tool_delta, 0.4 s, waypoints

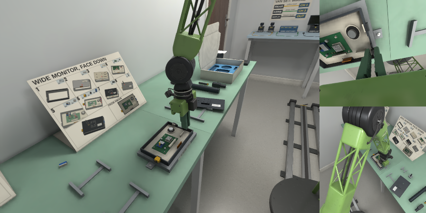R 72 413 502, 7 100 -5, 58 0 82, 10. Base. Camera 1246, -4 52 85, 100 8 0

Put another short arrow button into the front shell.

R503500504500500502496 B500500500
